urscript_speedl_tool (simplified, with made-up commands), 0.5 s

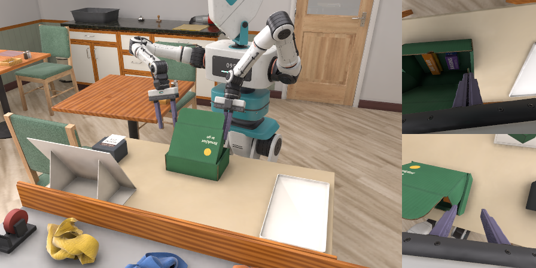R -156 683 1440, 12 95 -29, -95 19 25, 61. L 93 693 1339, -19 88 -43, 95 5 -31, 2. Base. Camera 845, 0 45 89, 100 1 0

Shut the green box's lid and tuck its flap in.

right: speedl(in_tool([0.215, -0.006, 0.063, 0.90, -0.01, -0.40]), a=5)
right: rq_move(49)
left: speedl(in_tool([0.000, 0.000, 0.000, 0.00, 0.00, 0.00]), a=5)
left: rq_move(255)
set_base([0.000, 0.000, 0.000])
